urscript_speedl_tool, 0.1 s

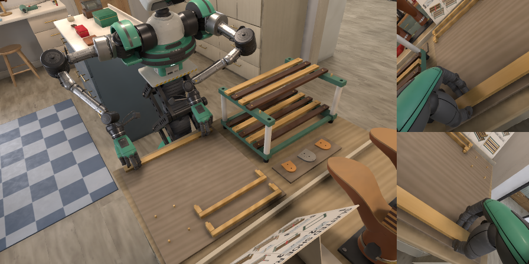R -360 814 783, 2 100 -2, 51 -2 -86, 25, tips 15 25 125, 24 65 126, 6 65 125, -10 40 66, -21 39 60. L -72 815 956, 1 100 -1, -51 2 86, 23, tips 15 -28 124, 24 -66 125, 6 -66 125, -10 -40 63, -21 -39 57. Base. Camera 839, -7 65 76, 99 11 0

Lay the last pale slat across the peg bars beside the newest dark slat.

speedl(in_tool([0.006, 0.001, -0.007, 0.00, 0.00, 0.00]), a=5) # right
rq_move(234) # right
set_thumb([0.002, 0.035, -0.020]) # right
set_index([0.001, -0.018, -0.011]) # right
set_middle([0.001, -0.017, -0.010]) # right
set_ring([0.000, 0.000, 0.000]) # right
set_little([0.000, 0.000, 0.000]) # right
speedl(in_tool([0.002, 0.000, -0.009, 0.00, 0.00, 0.00]), a=5) # left
rq_move(233) # left
set_thumb([0.000, 0.000, 0.000]) # left
set_index([-0.002, 0.011, -0.003]) # left
set_middle([0.004, 0.013, -0.004]) # left
set_ring([0.001, 0.001, -0.023]) # left
set_little([0.000, 0.000, 0.000]) # left
set_base([0.000, 0.000, 0.00])
